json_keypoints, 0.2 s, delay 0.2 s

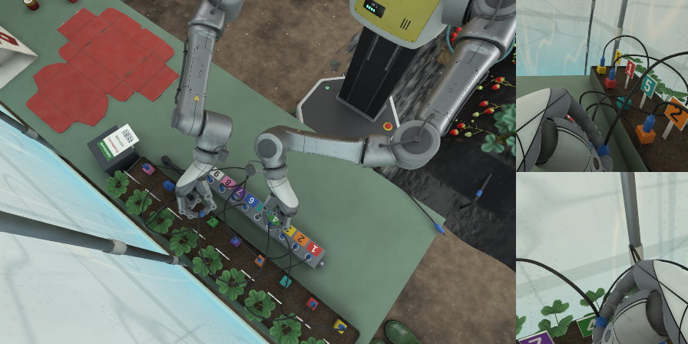R 909 -52 979, 36 63 -69, 87 -49 2, 0, tips 18 41 122, 19 65 124, 7 49 67, -11 47 60. L 813 96 919, 66 -1 -75, 1 -100 2, 0, tips 18 -41 123, 19 -64 124, 7 -49 68, -11 -47 60. Base. Camera 932 191 1817, -23 -23 -95, -63 78 -3
{"right": {"points": [865.3, -127.0, 1061.7, 900.3, -46.8, 979.0, 917.8, -56.6, 979.3], "thumb": [18.2, 41.3, 121.9], "index": [18.8, 64.8, 123.6], "middle": [7.2, 48.6, 67.2], "ring": [-10.9, 47.2, 60.3]}, "left": {"points": [734.3, 97.5, 1009.7, 813.3, 86.0, 919.6, 813.2, 106.0, 919.1], "thumb": [18.0, -40.9, 122.7], "index": [18.5, -64.2, 123.7], "middle": [7.1, -49.0, 67.7], "ring": [-11.1, -47.1, 59.7]}, "base": [0.0, 0.0, 0.000]}

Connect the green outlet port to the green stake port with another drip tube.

{"right": {"points": [861.7, -125.5, 1025.6, 897.6, -43.9, 944.6, 915.0, -53.8, 944.8], "thumb": [21.2, 63.3, 110.9], "index": [22.7, 43.8, 112.6], "middle": [7.2, 48.6, 67.1], "ring": [-10.9, 47.2, 60.1]}, "left": {"points": [729.1, 96.0, 979.7, 810.6, 84.3, 891.9, 810.4, 104.3, 891.3], "thumb": [20.0, -58.9, 114.7], "index": [21.5, -46.2, 114.7], "middle": [7.1, -49.0, 66.7], "ring": [-11.1, -47.1, 58.7]}}
